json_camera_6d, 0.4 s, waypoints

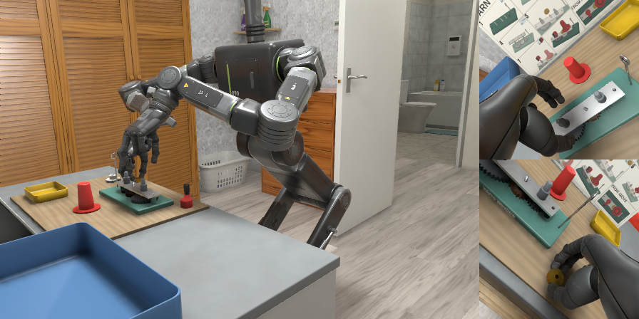R -323 57 1217, 3 97 24, -61 21 -77, 20, tips 15 30 124, 24 64 125, 5 64 125, -10 43 56, -22 42 51. L -255 4 1019, 4 97 24, 78 -18 60, 50, tips 15 -14 124, 24 -79 125, 7 -80 126, -10 -40 66, -22 -39 59. Base. Camera 361, -3 -97 -24
{"right": {"position": [-0.323, 0.057, 1.217], "rotation": [0.793, 0.124, -0.596, -0.608, 0.207, -0.766], "gripper": 0.020, "thumb": [0.015, 0.030, 0.124], "index": [0.024, 0.064, 0.125], "middle": [0.005, 0.064, 0.125], "ring": [-0.010, 0.043, 0.056], "little": [-0.022, 0.042, 0.051]}, "left": {"position": [-0.255, 0.004, 1.019], "rotation": [-0.627, -0.166, 0.761, 0.778, -0.181, 0.602], "gripper": 0.050, "thumb": [0.015, -0.014, 0.124], "index": [0.024, -0.079, 0.125], "middle": [0.007, -0.080, 0.126], "ring": [-0.010, -0.040, 0.066], "little": [-0.022, -0.039, 0.059]}, "base": [0.000, 0.000, 0.000]}

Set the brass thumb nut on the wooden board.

{"right": {"position": [-0.323, 0.057, 1.218], "rotation": [0.793, 0.124, -0.596, -0.608, 0.209, -0.766], "gripper": 0.005, "thumb": [0.016, 0.047, 0.119], "index": [0.022, 0.055, 0.122], "middle": [0.006, 0.056, 0.122], "ring": [-0.010, 0.042, 0.056], "little": [-0.021, 0.042, 0.051]}, "left": {"position": [-0.278, 0.025, 1.024], "rotation": [-0.670, -0.155, 0.726, 0.742, -0.180, 0.646], "gripper": 0.050, "thumb": [0.015, -0.014, 0.124], "index": [0.024, -0.079, 0.125], "middle": [0.006, -0.080, 0.125], "ring": [-0.010, -0.040, 0.066], "little": [-0.021, -0.040, 0.059]}, "base": [0.000, 0.000, 0.000]}
